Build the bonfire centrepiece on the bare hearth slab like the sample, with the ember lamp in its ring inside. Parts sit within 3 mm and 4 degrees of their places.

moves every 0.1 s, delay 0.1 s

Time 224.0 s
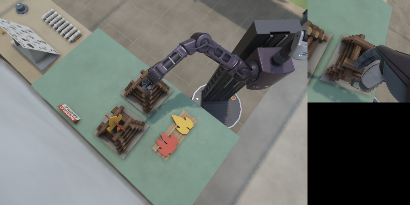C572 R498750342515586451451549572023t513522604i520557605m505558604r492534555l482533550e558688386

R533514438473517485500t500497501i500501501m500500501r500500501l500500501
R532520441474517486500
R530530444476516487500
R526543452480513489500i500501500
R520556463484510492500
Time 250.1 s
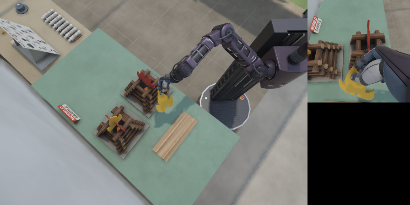C572 R509724342469570435453548574001t513530605i520544606m506544606r492536547l482535543e586682396

R484440524507500509500
R483440526508498510500
R483442528509496510500
R481449532511495511500
R479461535513493513500
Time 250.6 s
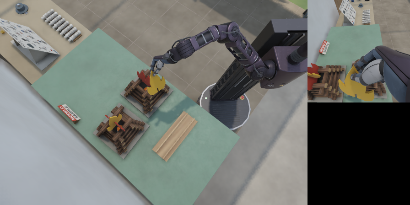C572 R500698354461572443445531577001t513530605i520544606m506544606r492536547l482535543e588679394

R479483535515492514500
R480502533515492514500
R486515523511495511500e501507517
R492518513507497507500e502505512
R498512503
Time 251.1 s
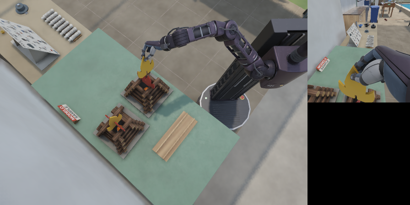C572 R490696370451575455432501574001t514530605i520544606m506544606r492536547l482535543e589681399

R501505499
hold
Rt500514495
hold
R502503499501498502500
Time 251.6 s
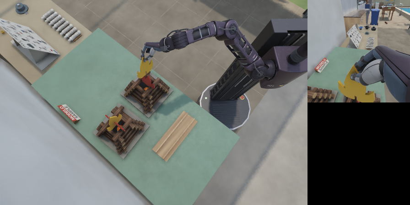C572 R490697370451575455432500573001t513530605i520544606m506544606r492536547l482535543e589681399

R503510498503494504500
R504516497504493505500
R503519498503494504500
R502519498
R502518498
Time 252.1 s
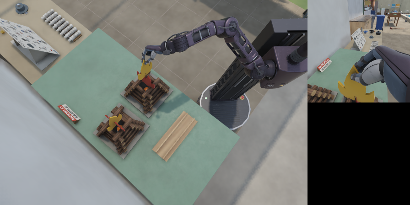C572 R490704370450574454426492567001t513530605i520544606m506544606r492536547l482535543e590683404

R502513498
R502506499
hold
hold
hold
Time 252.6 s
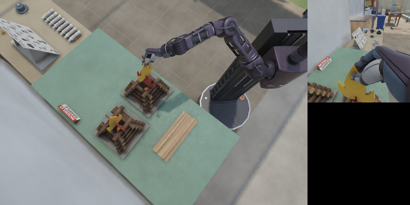C572 R490708370450574454426492567001t513530605i520544606m506544606r492536547l482535543e590684406

R502505498
R502511498501500501500
R502514498
R501513499
R501512499
R502511499
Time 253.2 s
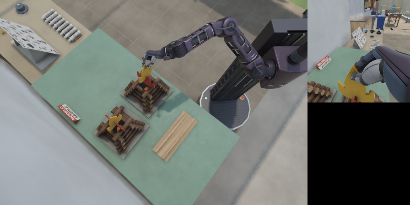C572 R491713370450574455426491567001t513530605i520544606m506544606r492536547l482535543e590685407

R502506499500501500500
hold
hold
R501504498
R501509498
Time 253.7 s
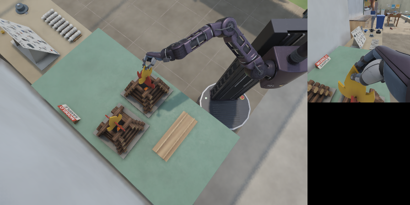C572 R491716370449573455427491568001t513530605i520544606m506544606r492536547l482535543e590686407

R501512499
R502512499e498501499
R502512499
R502512498t499514494i500495498
R501512498
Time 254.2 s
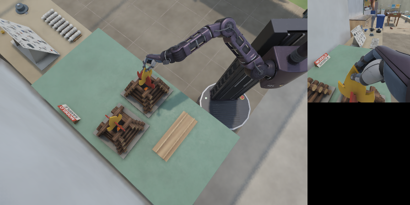C572 R491722370449574455427491568001t513530605i520544606m506544606r492536547l482535543e589686407

R501511499
R502507499t500514495i499497499
hold
R502500499500501500500
hold
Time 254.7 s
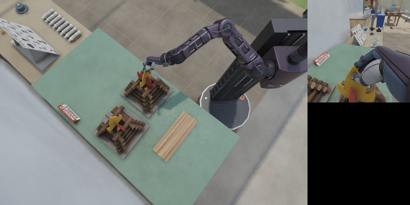C572 R491726369449573455427492568001t513530604i521545606m506544606r492536547l482535543e589688408

hold
hold
R501499499500502500500
R501499499500503500500i499495498
R501499498500504499500
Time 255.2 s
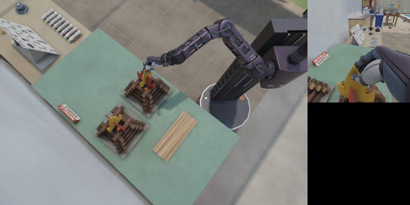C572 R491726370449573456429492570001t513531604i521545606m506545606r492536547l482535543e588688407

R502500498500505499500
hold
hold
hold
Rt501511497i499497499m499495498
Rt500504499i500499500m500498499
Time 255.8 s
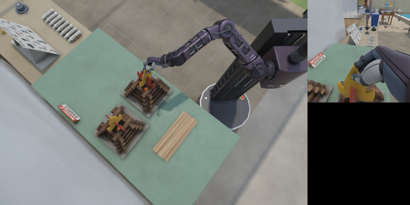C572 R491726369447574458432492573001t513530604i521544605m506545606r492536547l482535543e588687406

Rt500499500i500501500m500501500
Rt500497500i500503500m500503500
Rt500495500i500505500m500505500
Rt500491499i500512499m500512499r500500501l500499503
Rt500495500i499509500m500509500r500498505
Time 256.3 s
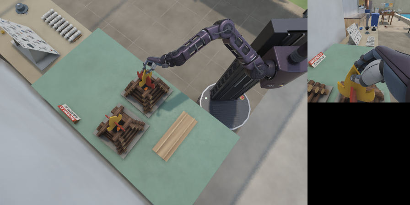C572 R491727369447574458432493573007t513527605i521547606m506548606r492536547l482535543e588687405

Rt500498500m500505500l500498505
Ri499501500r500499503l500500503
Rr500500502l500500502
R501499499r500500502l501500501
Rl500500501
Rr500500502l500500501
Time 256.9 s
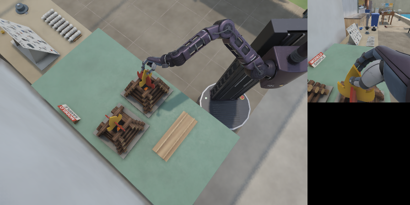C572 R491726369447574458432493573020t513523604i520555605m506556606r492534553l482533548e588687406

Rl500500501
R501494498l501499501
R501484498r500500501
R505473496t500488500i500512500m499512499
R510466490t500480500i500520500m499520499
R519466480
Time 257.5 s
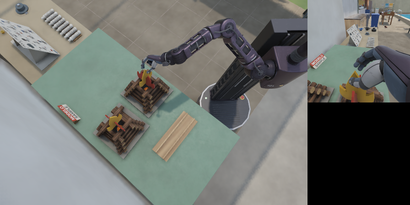C572 R491719369447574458432493573031t513518605i520561605m505562605r492534556l482533550e589685405

R529473468m500510500e505494500
R536479461e499504504
R536482461e497505501
R531486466e499497495
R524490473
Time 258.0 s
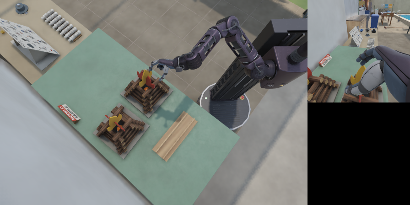C572 R506707353447574459432492573060t513503604i520575605m505576605r492534556l482533550e591682405

R516493483
R508497492
hold
hold
hold
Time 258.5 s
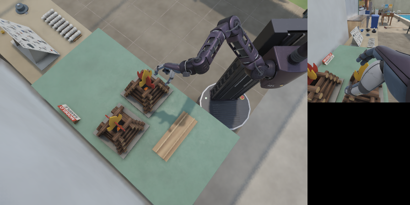C572 R511705347447574458432492573060t513503604i520575605m505576605r492534556l482533550e592680403

hold
hold
hold
hold
hold
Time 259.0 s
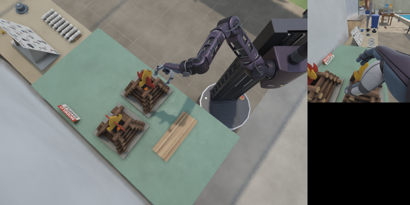C572 R511705347447574458432493573060t513503604i520575605m505576605r492534556l482533550e592680403

hold
hold
hold
hold
hold
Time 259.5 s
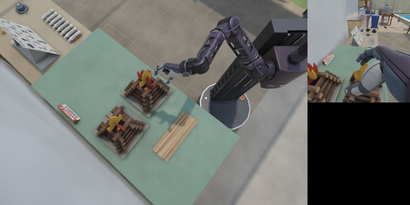C572 R511705347447574458432493573060t513503604i520575605m505576605r492534556l482533550e592680403

done
